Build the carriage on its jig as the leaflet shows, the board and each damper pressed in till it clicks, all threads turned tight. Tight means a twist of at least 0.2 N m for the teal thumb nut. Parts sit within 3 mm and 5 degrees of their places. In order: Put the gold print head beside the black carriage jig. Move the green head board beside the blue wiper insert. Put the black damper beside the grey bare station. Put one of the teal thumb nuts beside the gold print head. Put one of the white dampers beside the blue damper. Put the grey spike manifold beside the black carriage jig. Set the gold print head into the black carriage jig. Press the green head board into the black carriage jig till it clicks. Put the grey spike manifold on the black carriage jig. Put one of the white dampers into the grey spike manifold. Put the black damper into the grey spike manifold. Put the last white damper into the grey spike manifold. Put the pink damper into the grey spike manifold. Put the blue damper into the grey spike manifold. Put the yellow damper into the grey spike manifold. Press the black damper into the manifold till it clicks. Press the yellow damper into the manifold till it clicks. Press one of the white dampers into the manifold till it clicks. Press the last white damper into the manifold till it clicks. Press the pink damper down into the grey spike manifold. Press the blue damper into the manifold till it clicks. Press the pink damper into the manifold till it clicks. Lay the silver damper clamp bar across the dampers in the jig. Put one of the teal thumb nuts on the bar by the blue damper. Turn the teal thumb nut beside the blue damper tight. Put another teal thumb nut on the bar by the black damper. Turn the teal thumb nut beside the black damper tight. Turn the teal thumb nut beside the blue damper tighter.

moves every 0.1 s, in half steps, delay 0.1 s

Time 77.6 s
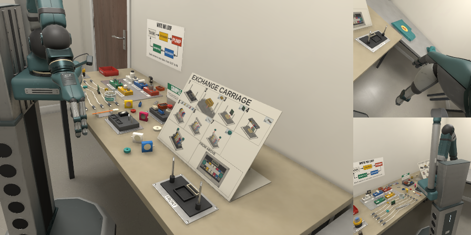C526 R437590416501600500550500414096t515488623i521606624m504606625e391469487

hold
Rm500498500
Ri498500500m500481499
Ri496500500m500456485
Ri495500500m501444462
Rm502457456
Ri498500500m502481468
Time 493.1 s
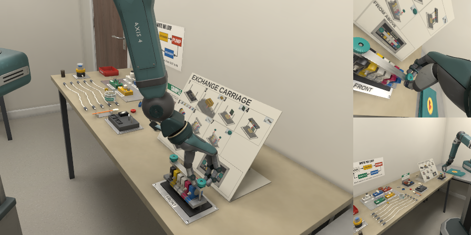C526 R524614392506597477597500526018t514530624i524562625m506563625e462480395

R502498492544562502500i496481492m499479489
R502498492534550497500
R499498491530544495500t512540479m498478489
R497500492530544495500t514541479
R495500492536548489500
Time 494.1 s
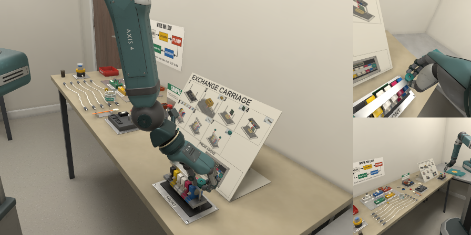C526 R523614391517594529586500449011t506535622i526562625m504560624e463481390

R504498502498498501500t516529487i494483493m501487494
R505498504497494502500t504510497i497494498m501497498
R505498504495492503500t498499500i499501500m500502501
R505498504492490503500t498497500i499503500m499504501
R505498504484480505500t499496500i499505500m499505501
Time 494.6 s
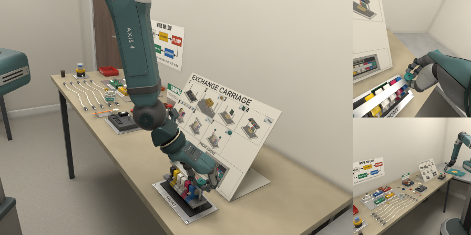C526 R523614390514595527588501452014t506533622i528563625m504560624e463481390

R504498507478470510500t504491501i499508500m501510501
R504500507470460509500t508490501i498505500m502510500
R503498508467454507500t508494502i498503500m502505500
R501498509466450505500i498500500
R500500507464450504500t502501501
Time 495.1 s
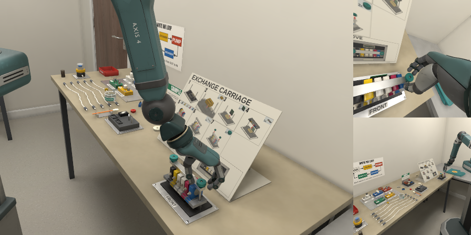C526 R524614391501600502599499489033t514523624i525570625m506571625e462480392

R500500507465452501500
R498500508465452497500m501499500
R497502507465454494500
R496502505467458493500
R498502504480474494500t501500500
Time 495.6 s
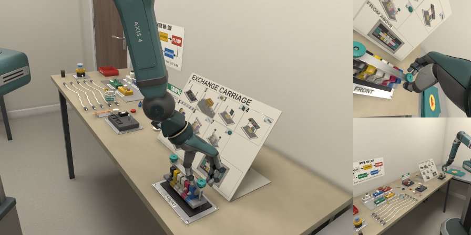C526 R524614392508596474596499529031t514524624i524570625m507570625e462480394

R499500503
hold
R500498500500500500500
R500500500
R500500500497498499500t500505500i499496500m500496500
R497502502488484496500
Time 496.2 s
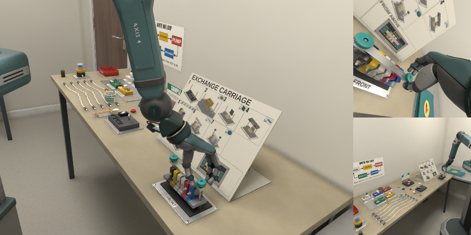C526 R524614392512594469593500537031t515524624i524570625m507570625e463480395

R495502503477474491500t500505500i500496500m500496500
Rt500505500i500496500m500496500
R501500502497498499500t500499500i500496500m500496500
R502500499504504502500t500499500i500498500m500501500
R502500499508510505500t501517495i499494498m499494497
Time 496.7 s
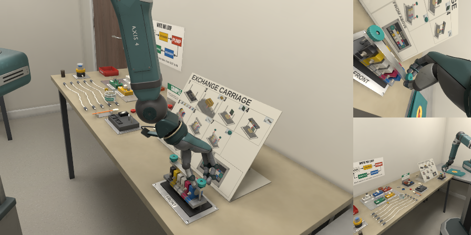C526 R524614392520590462588500547022t515528625i524565625m507565625e463481396

R502498496520524509500t503534486i498487495m499487494
R504496495534540512500t505543478i497480491m499480490
R506496491545558511500i497480492
R505496490550570508500t506540479m499479490
R503498491544562502500t508540479
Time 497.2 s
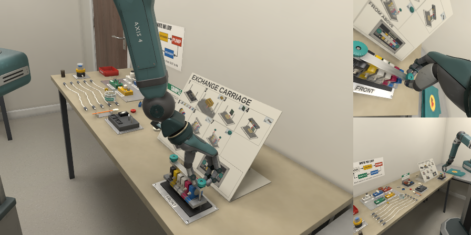C526 R524614392504598481598500520017t513532624i525562624m508564624e462480394

R502498492535550499500
R498498494530544495500
R497500492531544492500t514540478
R495500492536548489500t517540479m493478490
R494500490536550486500
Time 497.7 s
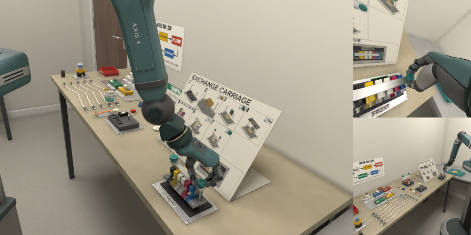C526 R524614392507598517594500467014t505533622i525560624m512565624e462480391

R496500491524534489500t521538480m496476488
Ri495481492m504481491
Rt520535481i494477490m505488495
hold
Rt516528487i495481492m503490495
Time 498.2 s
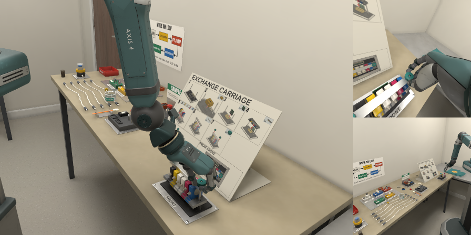C526 R523614391517594529586501449010t507536622i526564625m502559623e463481390

Rt505510497i499493498m500496498
Rt499500500i501500500m498500500
Rt499497500i501503500m498503500
R504500502500500500500t500496500i501505500m498505500
Rt505481501i500517499m499521501
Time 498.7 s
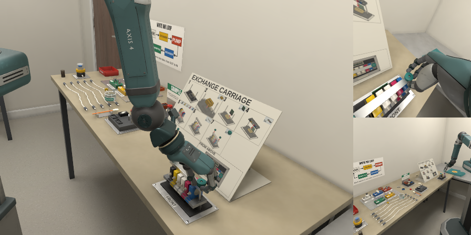C526 R523614391517594529586501449016t506532622i526566626m501560623e463481390

Rt509472501i498518500m501527502
Rt509475501m503518502
Rt505490500i498506500m504507500
Rt501500501m504500500
Ri499500500
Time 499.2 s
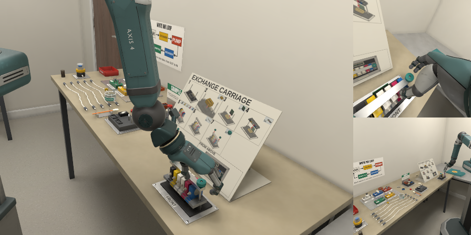C526 R524614391517594529586501449063t515506624i525584625m504584625e463481390

hold
Rm501500500
R500498500t501501500
hold
R500496500
R500496500
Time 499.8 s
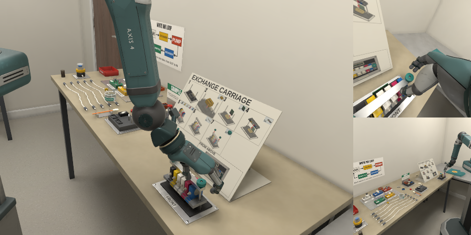C526 R524614391517594529586501449060t515509625i524584625m506584625e463481390

R500490500
R498482501
R494468502498498497500
R487458501493494493500
R464452504484484482500
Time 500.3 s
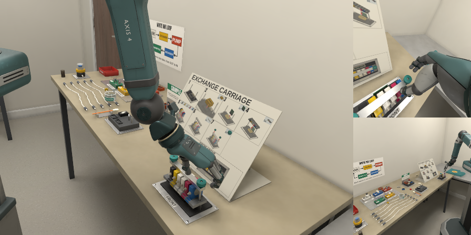C526 R523608391518594528587498450060t515510625i524584625m506584625e461478390

R441454507473476472500
R427456509466472465500
R424460511462474463500
R428466510463476464500
R437472509466482469500
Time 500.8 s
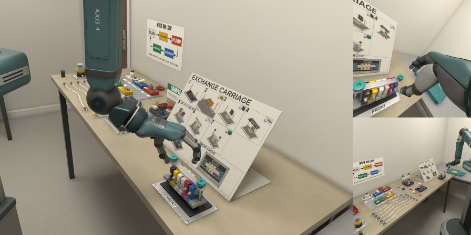C526 R505595392543590506589459479060t515510625i524584625m506584625e458472391

R452480507473486477500
R466486505480490484500
R483494504490496492500
R495500503498498497500
hold
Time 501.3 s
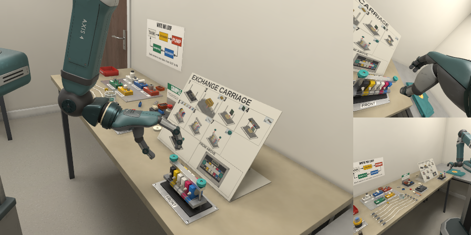C526 R498592393554584496584446492060t515510625i524584625m506584625e460475392

R500500500
hold
hold
R500500500500500500500
hold
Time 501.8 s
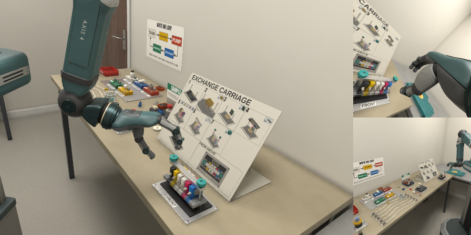C526 R498592393554584496584446492060t515510625i524584625m506584625e460476392

hold
R499500498
hold
hold
hold
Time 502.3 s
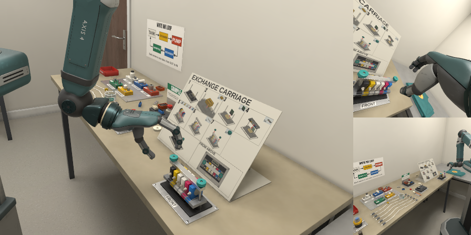C526 R498592393554584496584446492060t515510625i524584625m506584625e460476392

done
